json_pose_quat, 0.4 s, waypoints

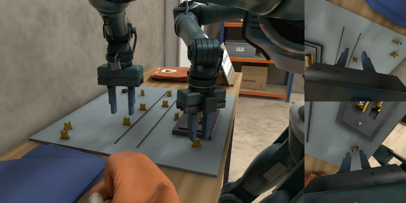R 238 133 48, 0 1 -100, -74 -67 -1, 26. L 449 136 91, 0 -1 -100, 99 13 0, 39. Base. Camera 134 737 355, 33 -88 -34, -94 -35 -1
{"right": {"position": [0.238, 0.133, 0.048], "rotation": [0.004, -0.915, 0.404, -0.001], "gripper": 0.026}, "left": {"position": [0.449, 0.136, 0.091], "rotation": [0.003, 0.659, 0.752, -0.004], "gripper": 0.039}, "base": [0.000, 0.000, 0.000]}

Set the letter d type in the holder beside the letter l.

{"right": {"position": [0.238, 0.133, 0.036], "rotation": [0.003, -0.917, 0.398, -0.001], "gripper": 0.025}}
